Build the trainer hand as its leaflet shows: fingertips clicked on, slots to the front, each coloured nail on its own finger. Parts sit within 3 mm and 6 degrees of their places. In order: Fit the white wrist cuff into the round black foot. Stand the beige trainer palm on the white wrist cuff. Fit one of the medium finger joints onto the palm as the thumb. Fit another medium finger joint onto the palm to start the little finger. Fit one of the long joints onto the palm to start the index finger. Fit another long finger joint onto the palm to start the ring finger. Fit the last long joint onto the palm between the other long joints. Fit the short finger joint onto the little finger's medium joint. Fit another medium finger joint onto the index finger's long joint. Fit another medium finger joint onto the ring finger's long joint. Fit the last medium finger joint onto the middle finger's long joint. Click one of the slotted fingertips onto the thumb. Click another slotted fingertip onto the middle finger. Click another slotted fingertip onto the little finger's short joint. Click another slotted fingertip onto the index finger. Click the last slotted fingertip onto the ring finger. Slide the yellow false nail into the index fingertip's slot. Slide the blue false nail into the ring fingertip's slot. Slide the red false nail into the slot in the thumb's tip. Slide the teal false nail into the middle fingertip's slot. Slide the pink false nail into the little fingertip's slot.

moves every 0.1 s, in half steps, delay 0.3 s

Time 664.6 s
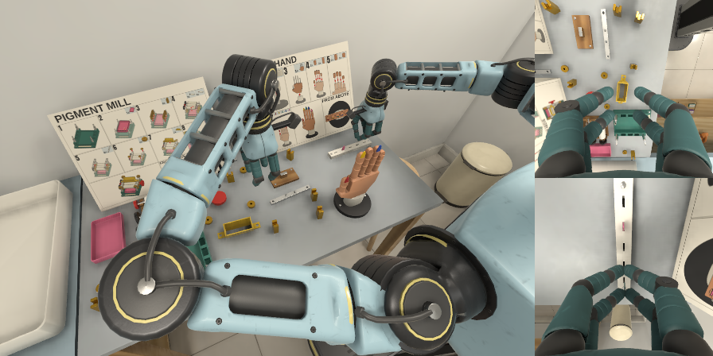C552 R578654418500600500460500592000t518494631i519507631m481509631r481494631e649590388 L495610342501600500539500408025t518521631i519479631m481479631r481521631e472571270

R501482494
R497462487
R489438463i500497498e501468502
R480420439501500502500
R471410418
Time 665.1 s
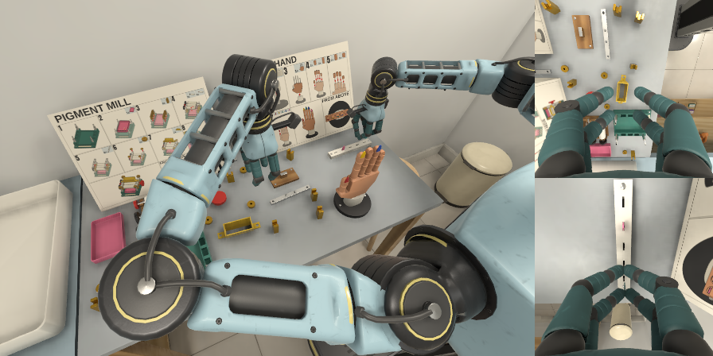C552 R578653418500600500460500592000t518494631i519507631m481509631r481494631e649589389 L495610342501600500539500408025t518521631i519479631m481479631r481521631e472571270

R469406405
R466404402503500500500
R467404399
R467404399
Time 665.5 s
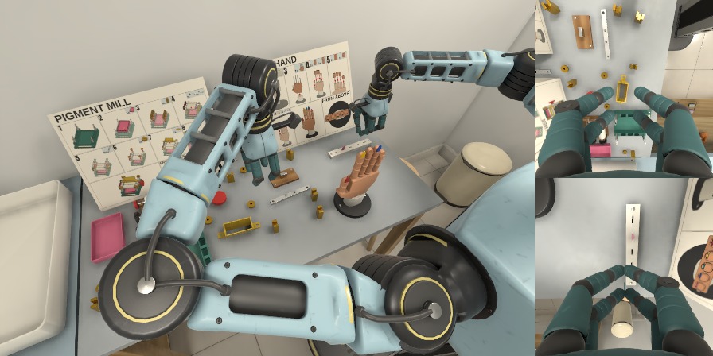C552 R576642410499600501460499592000t518494631i519507630m481509631r481494631e650584389 L495610342501600500539500408025t518521631i519479631m481479631r481521631e472571270

R465404398500500500500
R465404398
R465404398500500500500
R465404398500500500500
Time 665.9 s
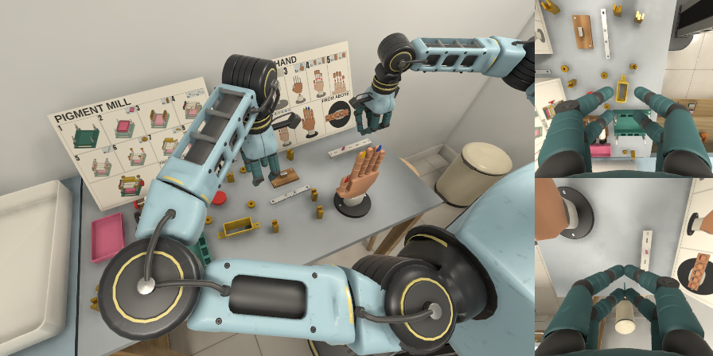C552 R570626395499600503460497592000t518494631i519507630m481509631r481494631e647577388 L494610342501600500539500408025t518521631i519479631m481479631r481521631e472571270

R466406395501500502500
R463412392e438442473
R464422389501500502500
R466446395
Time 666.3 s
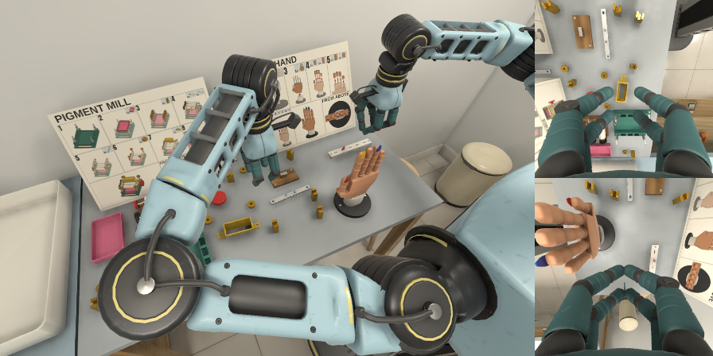C552 R564611379499600503460496592000t518494631i519507630m481509631r481494631e640569387 L494610342501600500539500408025t518521631i519479631m481479631r481521631e472571270

R470474407
R479502435
R490518465
R499518486
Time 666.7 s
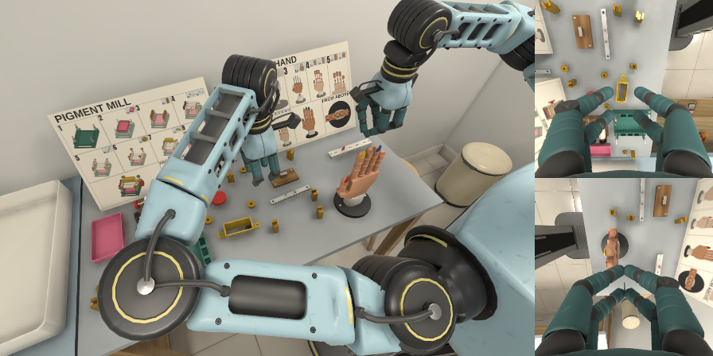C552 R558599364498600505460495592000t518494631i519507630m481509631r481494631e630560382 L494610342501600500539500408025t518521631i519479631m481479631r481521631e472571270

hold
hold
hold
hold
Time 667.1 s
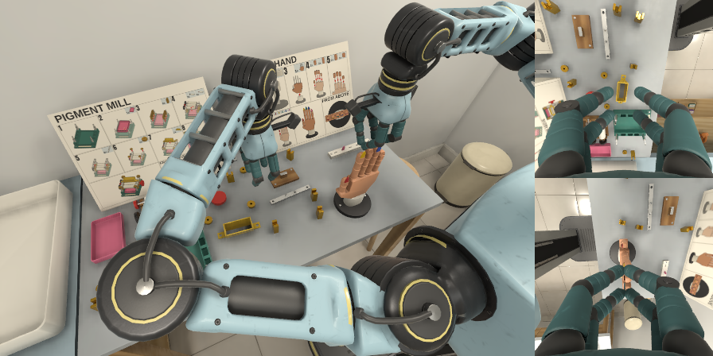C552 R555599353498600505460495592000t518494631i519507630m481509631r481494631e625560380 L494610342501600500539500408025t518521631i519479631m481479631r481521631e472571270

R502510499501500502500
R503518500
R501524502
R501522502500500500500
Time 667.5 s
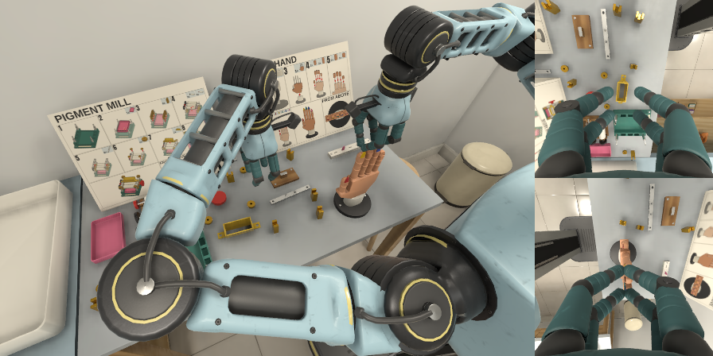C552 R555600353498600504460495592000t518494631i519507630m481509631r481494631e625560380 L494610342501600500539500408025t518521631i519479631m481479631r481521631e472571270

R501518502
R503514500499500498500
R503512500496500498500
R503510500
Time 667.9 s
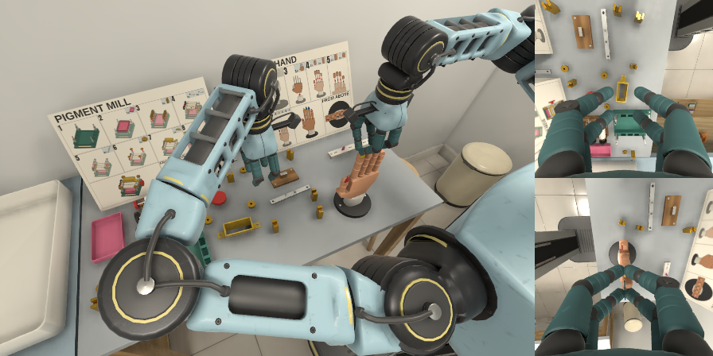C552 R554603354498600505460495592000t518494631i519507630m481509631r481494631e625561381 L494610342501600500539500408025t518521631i519479631m481479631r481521631e472571270

hold
hold
hold
hold
